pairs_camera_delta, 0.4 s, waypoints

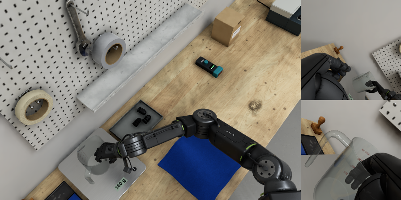R -179 244 1148, -17 52 84, -97 -22 -6, 27, tips 13 19 104, 18 59 105, 3 59 105, -11 59 102, -23 61 92. L -13 548 752, 8 -86 50, 94 -9 -31, 81, tips 13 10 103, 18 -89 104, 3 -89 105, -11 -90 102, -24 -88 86. Camera 1232, -3 -53 -85

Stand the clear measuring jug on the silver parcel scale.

R: position x=-1 y=-19 z=-31 grip=+10 thumb thumb_x=+0 thumb_y=-5 thumb_z=+0 index index_x=+0 index_y=+5 index_z=+0 middle middle_x=+0 middle_y=+5 middle_z=+0 ring ring_x=+0 ring_y=+5 ring_z=+0 little little_x=+0 little_y=+6 little_z=+0 | L: position x=+0 y=+0 z=+0 rotation rx=+0.0 ry=-0.1 rz=+0.0
